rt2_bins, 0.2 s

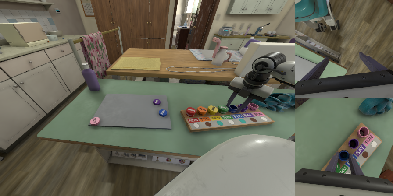R 218 -635 981, 2 -19 -98, -99 -11 0, 39. L 380 270 1181, 0 0 -100, 0 100 0, 128. Head -32 40. Camera 142 -44 1363, 65 -40 -64, -52 -85 0

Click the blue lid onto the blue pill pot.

0 128 128 148 128 128 128 183 128 128 128 128 128 128 0 128 128
